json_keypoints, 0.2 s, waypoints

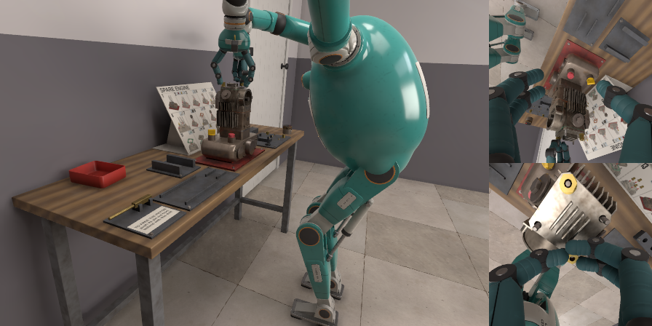R 416 86 976, 0 0 -100, 68 -73 0, 2, tips 0 -11 130, 12 3 128, -12 13 131. L 326 326 1002, 11 -24 -97, 91 42 0, 63, tips 0 41 145, 12 -39 147, -12 -39 147. Base. Camera -89 1158 1063, 38 -86 -33, -91 -42 4
{"right": {"points": [416.2, 85.4, 1095.6, 408.4, 93.6, 975.7, 423.2, 77.8, 975.6], "thumb": [0.0, -10.6, 129.5], "index": [11.5, 3.1, 127.9], "middle": [-11.5, 13.5, 130.7]}, "left": {"points": [313.1, 354.2, 1118.1, 364.0, 343.2, 1002.4, 288.9, 308.4, 1002.2], "thumb": [0.0, 40.6, 145.5], "index": [11.5, -39.4, 146.7], "middle": [-11.5, -39.1, 146.6]}, "base": [0.0, 0.0, 0.000]}

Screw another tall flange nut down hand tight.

{"right": {"points": [418.8, 81.7, 1094.6, 416.0, 91.8, 974.7, 421.1, 72.5, 974.6], "thumb": [0.0, -4.7, 126.0], "index": [11.5, 3.0, 127.9], "middle": [-11.5, 6.8, 127.6]}, "left": {"points": [313.3, 353.8, 1118.6, 364.5, 343.0, 1002.8, 289.0, 308.0, 1002.6], "thumb": [0.0, 40.7, 145.5], "index": [11.5, -40.0, 146.7], "middle": [-11.5, -39.3, 146.6]}, "base": [0.1, 0.0, 0.000]}
